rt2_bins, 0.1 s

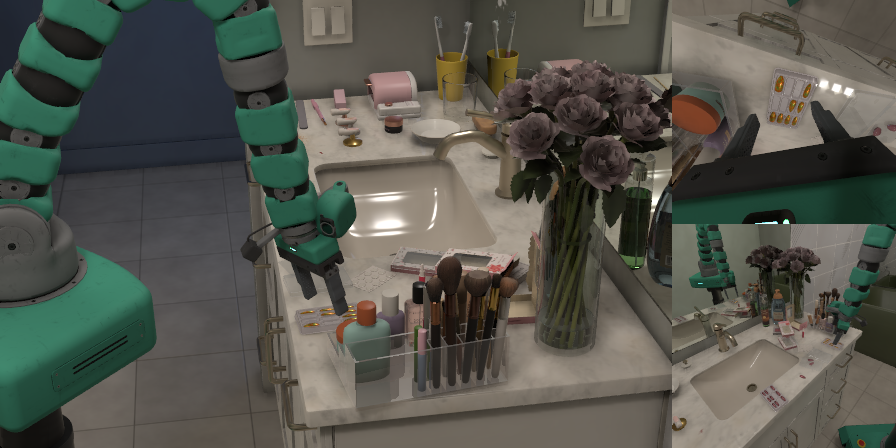R 375 -278 46, 18 -16 -97, 27 96 -11, 72. Camera -801 -1218 934, 71 55 -45, 60 -80 -3

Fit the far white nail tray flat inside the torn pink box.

0 130 128 128 129 124 114 87
